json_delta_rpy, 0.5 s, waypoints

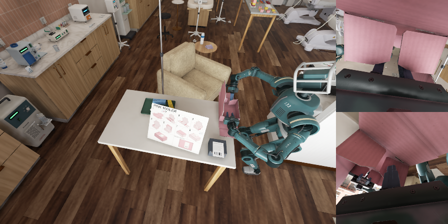R 439 -140 899, -4 66 -75, -64 -59 -48, 0. L 472 59 921, -1 -98 -18, 100 -1 3, 31. Base. Camera 826 972 1929, 13 -63 -76, -98 -20 0

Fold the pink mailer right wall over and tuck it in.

{"right": {"position": {"x": 5.0, "y": -106.7, "z": 4.6}, "rotation": {"roll": -3.9, "pitch": -8.9, "yaw": 3.7}}, "left": {"position": {"x": 0.3, "y": 0.6, "z": -12.4}, "rotation": {"roll": -0.2, "pitch": 0.9, "yaw": -0.1}, "grip": 0.31}, "base": {"forward": 0.1, "left": 0.0, "turn_left": 0.0}}
